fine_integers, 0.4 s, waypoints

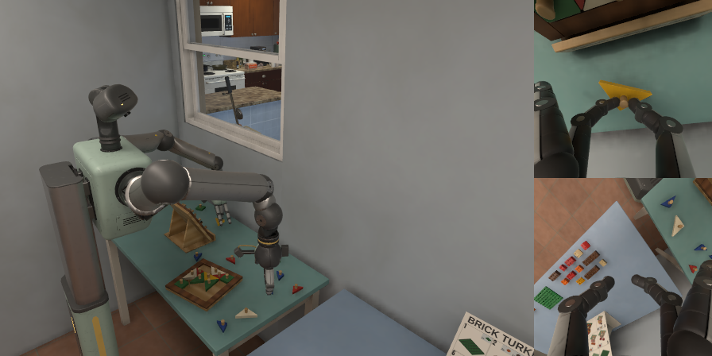R 299 -542 344, 0 -1 -100, 50 87 -1, 24, tips 0 -21 145, 23 103 129, 0 20 147, -23 103 129. L 620 320 66, -2 -7 -100, 20 98 -7, 10, tips 0 16 145, 23 -98 133, 0 -11 147, -23 -99 133. Base. Camera -247 -1268 1091, 54 73 -41, 80 -59 1
29901,-54158,34440,8125,30335,-109,2373,0,-2149,14457,2303,10270,12914,0,1993,14665,-2303,10270,12915,62036,31963,6566,-3198,-31100,1133,987,0,1622,14508,2303,-9804,13328,0,-1136,14654,-2303,-9872,13270,0,0,0

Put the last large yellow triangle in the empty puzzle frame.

29883,-54176,34439,8125,30335,-104,2423,0,-2177,14468,2303,10267,12928,0,2029,14676,-2303,10266,12929,59023,22419,8938,-1644,-31270,1111,0,0,1367,14419,2303,-9876,13276,0,-722,14476,-2303,-9879,13287,1,-16,-3
